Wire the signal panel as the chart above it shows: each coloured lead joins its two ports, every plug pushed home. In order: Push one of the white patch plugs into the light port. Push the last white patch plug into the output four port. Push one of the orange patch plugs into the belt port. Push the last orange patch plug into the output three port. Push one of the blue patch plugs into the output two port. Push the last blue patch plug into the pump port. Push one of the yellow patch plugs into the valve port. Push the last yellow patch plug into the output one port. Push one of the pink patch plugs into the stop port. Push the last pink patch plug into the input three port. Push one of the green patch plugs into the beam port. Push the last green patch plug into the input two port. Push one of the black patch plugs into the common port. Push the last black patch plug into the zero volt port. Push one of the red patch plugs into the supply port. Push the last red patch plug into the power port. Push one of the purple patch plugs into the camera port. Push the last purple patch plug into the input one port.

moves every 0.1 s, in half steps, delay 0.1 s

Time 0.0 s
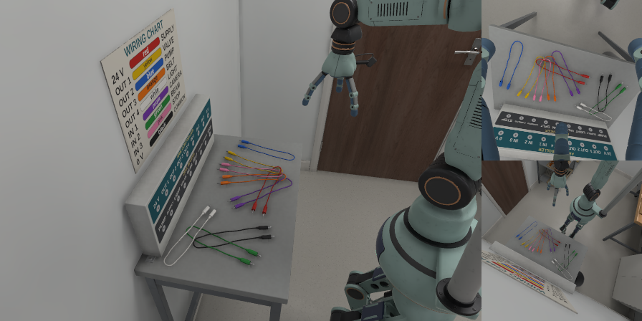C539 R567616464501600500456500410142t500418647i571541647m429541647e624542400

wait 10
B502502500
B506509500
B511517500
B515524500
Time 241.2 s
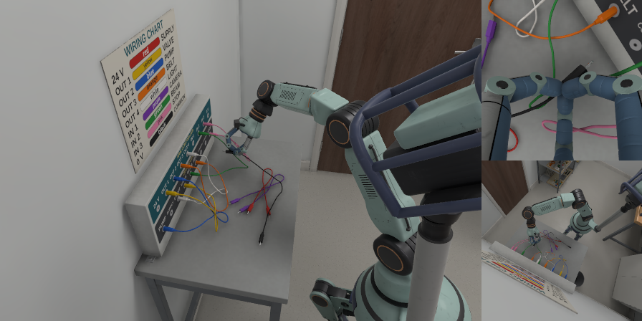C539 R486682485449581472473516595001t500493634i508504629m494508635e567618432

R419532530495514496500
R442516515500508500500
R469504505
Rt500507495i498499499m509491492
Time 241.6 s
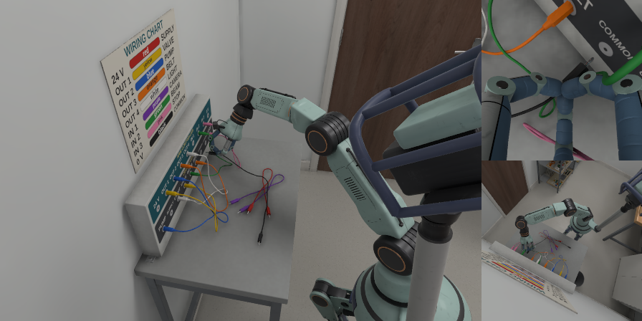C539 R474687489449582474480519596001t500493633i508504629m495508634e560629438

Rt500506496i499500500m507491493
hold
hold
hold
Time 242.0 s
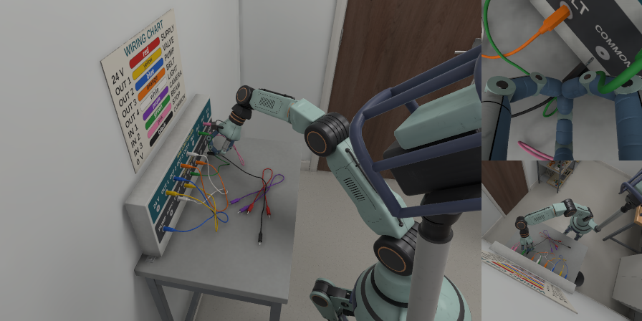C539 R473687489449582474480518596001t500493634i508504629m494508634e560629438

hold
hold
hold
hold
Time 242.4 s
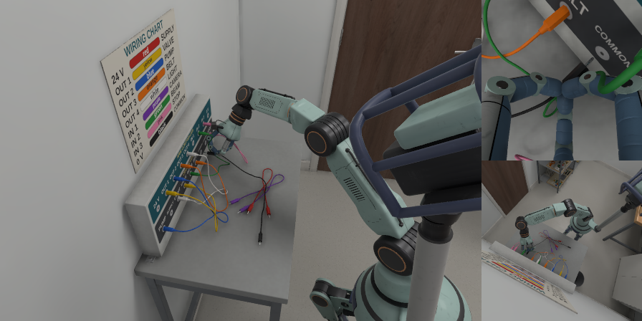C539 R473687489449582474480518596001t500493634i508504629m494508634e560629438

hold
R489496504498504495500
R480492506496508489500
R483498503498508490500
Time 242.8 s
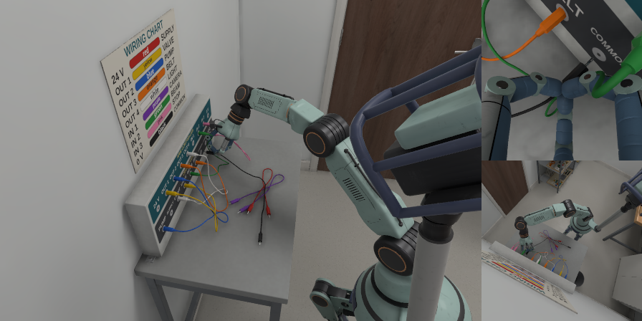C539 R471686490451583474484520597001t500493634i508504629m494508634e558632439

R493506501
R497510501
R496510503
R493504501
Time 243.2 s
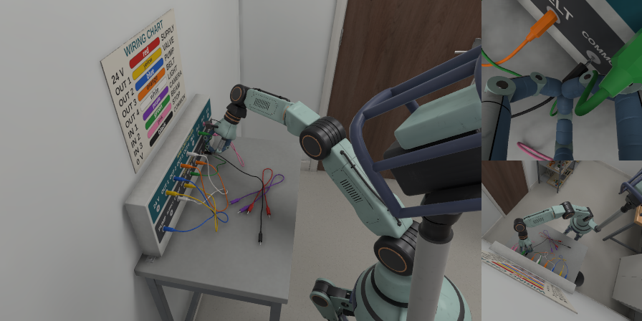C539 R470688490452584475486520597001t500493634i508504629m494508634e557634440

R493498501
R493496501501500503500
R495498502502502505500t500507495i498500499m508491492
R496500500502502505500t500508495i497499499m509490492
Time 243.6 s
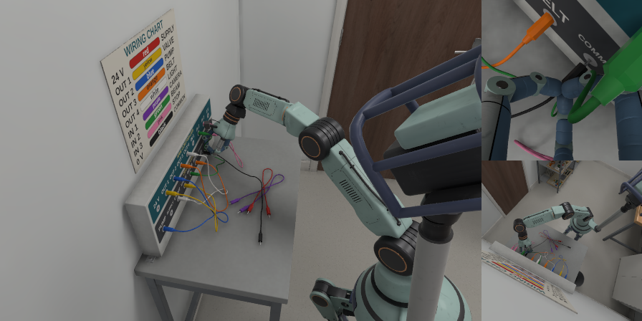C539 R469687491451583476486520597001t500493634i508504629m494507634e557633439

Rt500508494i496499498m510490491
hold
Rt500509494
R496500500501502503500
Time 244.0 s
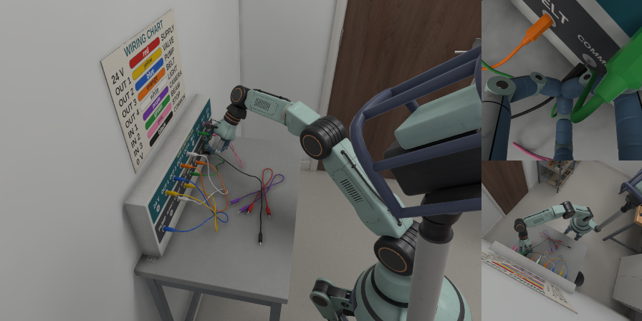C539 R469688491450583476486519597001t500493634i508504629m494507635e557633439

R491498500503504508500
R486498502507508519500
R483500503510514527500
R478498505511518532500
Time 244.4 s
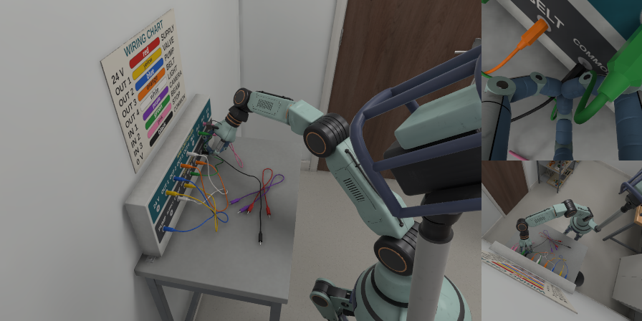C539 R467687491438577483490514599001t500492634i508504629m494507635e560626435

R475500506511514527500
R477500507508510521500
R475500506506506512500
R480502504
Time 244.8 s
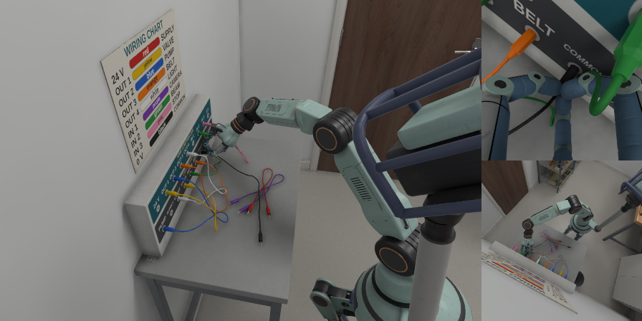C539 R466687491427568492495507600002t500491634i506504629m492507635e563621431

R495502502
R507502499
R510504498
hold
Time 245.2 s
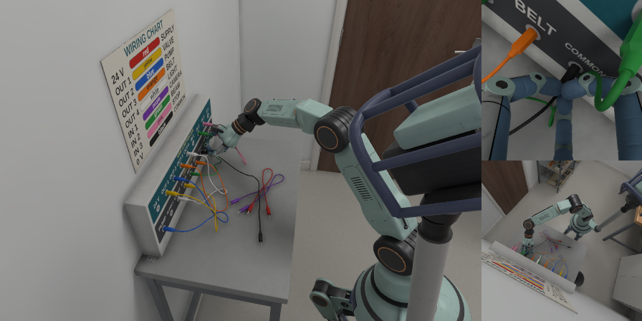C539 R466687491426567493496506600001t500493634i507505629m494508635e564619430

Rt500508494i498498498
Rt500509494i497498498m511489490
Rm511490490
Rt500504495i500500499m506493492
Rt500495499i505503502m497498496
Rt500489498i508505503m491502497
